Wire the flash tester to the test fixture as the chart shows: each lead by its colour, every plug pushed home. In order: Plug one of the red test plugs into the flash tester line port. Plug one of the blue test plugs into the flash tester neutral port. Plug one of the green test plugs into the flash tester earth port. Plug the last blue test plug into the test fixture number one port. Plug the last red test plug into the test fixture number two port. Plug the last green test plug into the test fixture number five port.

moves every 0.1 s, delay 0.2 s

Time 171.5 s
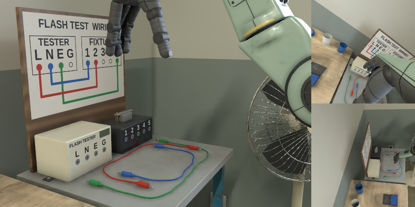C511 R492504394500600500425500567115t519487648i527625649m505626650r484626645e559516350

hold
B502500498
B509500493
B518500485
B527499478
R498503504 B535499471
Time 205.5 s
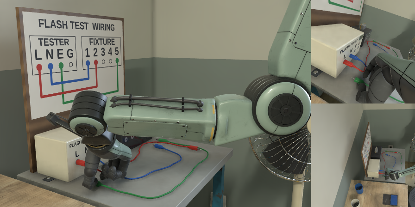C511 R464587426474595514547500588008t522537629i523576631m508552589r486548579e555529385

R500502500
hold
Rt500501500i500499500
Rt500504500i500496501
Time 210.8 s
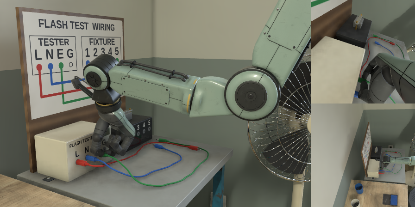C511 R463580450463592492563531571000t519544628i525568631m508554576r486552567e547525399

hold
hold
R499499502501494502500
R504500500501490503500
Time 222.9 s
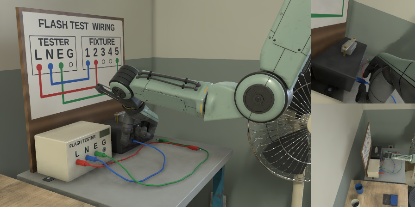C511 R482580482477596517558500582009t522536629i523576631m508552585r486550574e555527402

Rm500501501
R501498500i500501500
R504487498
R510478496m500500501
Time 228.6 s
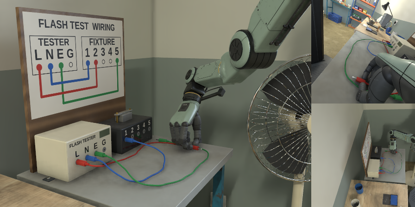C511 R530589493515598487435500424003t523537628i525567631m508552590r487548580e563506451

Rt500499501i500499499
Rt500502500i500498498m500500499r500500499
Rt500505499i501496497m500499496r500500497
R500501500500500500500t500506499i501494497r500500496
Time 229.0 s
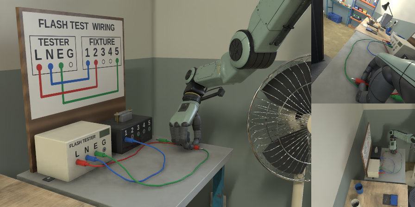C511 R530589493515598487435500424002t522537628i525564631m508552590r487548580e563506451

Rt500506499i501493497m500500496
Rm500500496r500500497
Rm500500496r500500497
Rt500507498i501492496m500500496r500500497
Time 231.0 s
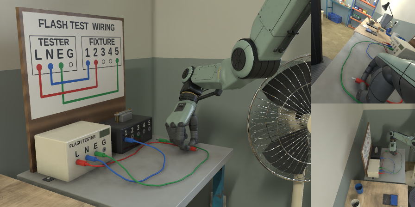C511 R526588487515598487435500424001t522539629i525564632m508554576r486551567e563511444

hold
Rt500499500i500501500
Rt500499500i500501500
Rt500496500i499503500
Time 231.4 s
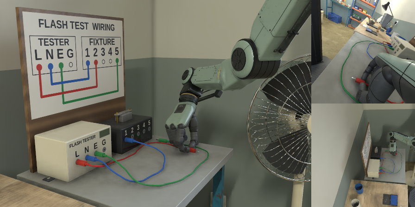C511 R526589487515598487435500424002t523538629i525565632m508554576r486551567e563511444

Rt500492501i499509499m500499504r500499503
Rt500493500i499512498m500499507r500497507
Rt500498500i499508499m500500507r500497508
Rt500502500m500500507r500499507
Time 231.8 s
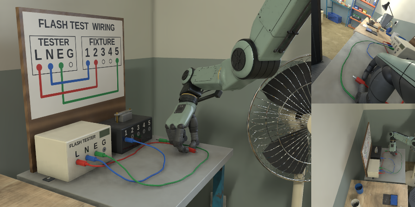C511 R526589487515598487435500424011t523532629i524572631m508553578r487550569e563511443

Rt500503500m500500506r500500505
Rt500503500m500499505
Rt500503500m500500503r500500502
hold
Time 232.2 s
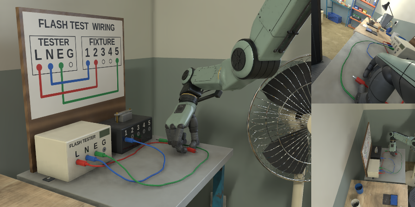C511 R526589487515598487435500424013t522533629i523577631m508552588r487548578e563511444

Rt500501500i500499500
R501499500500502500500i500499499
R501499501500504500500t500502499i501496499m500500499r500500499
R501500501500506500500t499500500i500499500m499500500r500500501
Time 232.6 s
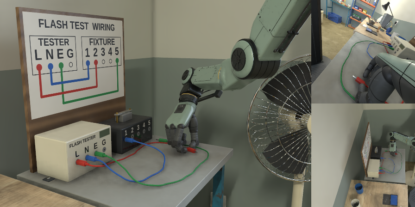C511 R526589487515598487434500425010t523535629i523577631m508553589r487548579e563512443

R502500501500507500500t500502499i500498499r500500499
R502500501500507500500t500501500i500501500m500500501r500500501
R502499502500506500500
R502499502500506500500
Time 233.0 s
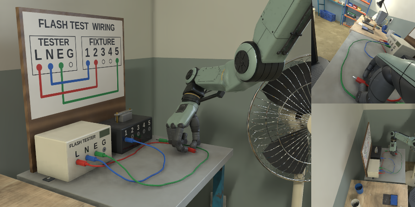C511 R527589488513598486428500431008t522537628i524575630m507552589r486548579e565513442

R501500502500506500500
R501500501500506500500
R501500501500505500500
R501502500
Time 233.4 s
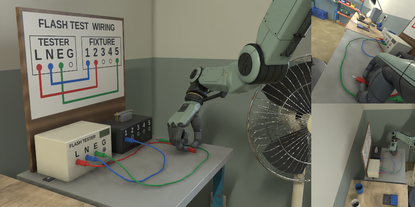C511 R528589488512598484422500438008t522537628i524576630m508552590r486548580e567514441

R500503500
R500502500
hold
Rt500501500i500499500
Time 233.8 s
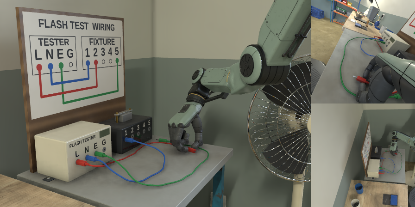C511 R528589488512598484420500440008t522537628i524576630m508552590r486548580e567515440

Rt500504500i500496500
hold
Ri500495500
Rt500502500i501495500
Rt500502500i501495500
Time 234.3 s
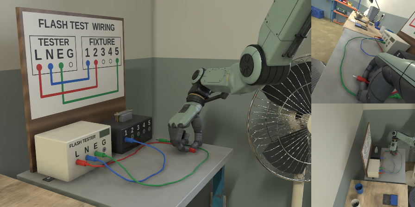C511 R528589488512598484420500440003t522540628i524572630m508552590r486548580e567515440

Rt500503500i500498500
Rt500500499i500499499m500500499r500500499
Rt500502498i500497498m500500497r500500497
Rt501504497i501495497m500500496r500500496
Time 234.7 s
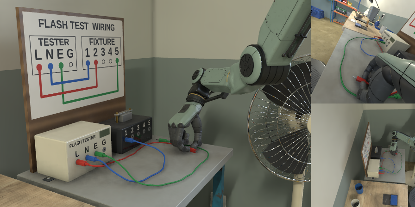C511 R528589488512598484420500440000t522542629i524569631m508552590r486548580e567515440

Rm500500496r500500496
Rt501505498i501495498m500500496r500500497
Rm500500496r500500497
Rm500500496r500500497
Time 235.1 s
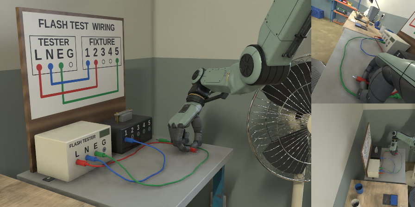C511 R528589488512598484420500440000t523542627i525568630m508553585r487548575e567515440

Rt500505499i501495498m500500496r500501497
Rt500507498i501493497m500500496r500501497
R500494500t501510496i502490495m500500497r500501497
R499487499500501500500i502490494m500501497r500501497
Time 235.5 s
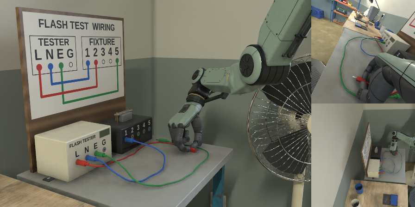C511 R528589488512598484420500440000t522542628i525568631m508553580r486549572e567515440

R497480497500504500500t501511496i502489494r500501498
R494477495500510500500r500502498
R490480493500520500500
R487487491499528500500
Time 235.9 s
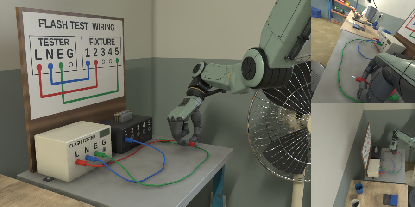C511 R527583488511598484417500444000t522543628i525568631m508554576r486551568e568516438

R488491491499531500500
R490492494500532500500
R493494496500532501500
R495496497500532501500
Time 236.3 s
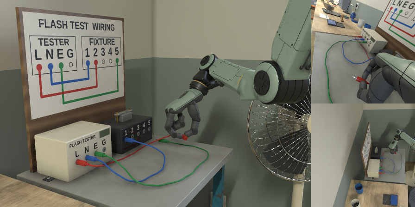C511 R521577484504598481401501483000t522543628i525568631m508554576r486552567e572524425

R496496498500532500500
R496496498500532500500
R496496498501532501500
R495496497501531501500
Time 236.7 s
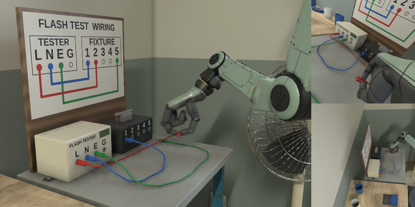C511 R519574483494598481405501532000t522543628i525568631m508554576r486552567e577530410

R495497497500530500500
R495497498500530500500
R494498499501529499500
R492498499500527499500
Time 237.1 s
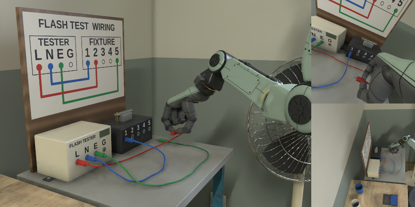C511 R516572482486598485431501572000t522543628i525568631m508554576r486552567e580532395

R490499500498526499500
R487501500496525497500
R484502502494524497500
R482504503492526498500
